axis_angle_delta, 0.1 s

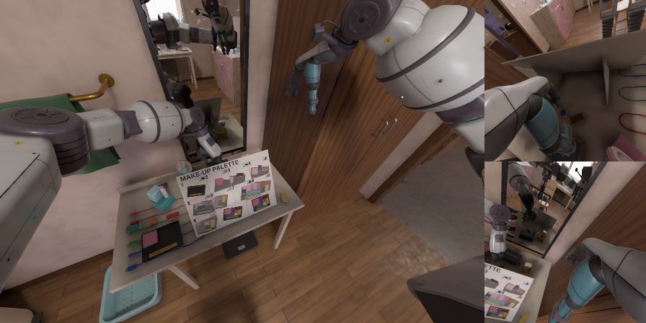R 614 -322 535, 0 0 -100, 100 0 0, 119, tips 21 -14 152, 30 130 154, 6 130 155. L 756 8 160, 10 14 -99, 62 76 17, 23, tips 24 -27 133, 25 -89 135, 8 -54 92. Base. Camera 148 -18 759, 70 -16 -70, -22 -97 0

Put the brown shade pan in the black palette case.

right position: 0.0 0.0 0.0; rotation: 0.98 0.00 0.18 0.1
left position: -0.5 -2.3 -5.7; rotation: 0.05 -0.21 -0.98 5.1; gripper: 2.5; thumb: 0.0 0.1 0.0; index: 0.0 -0.1 0.0; middle: 0.0 0.0 0.1
base: 0.0 0.0 0.0
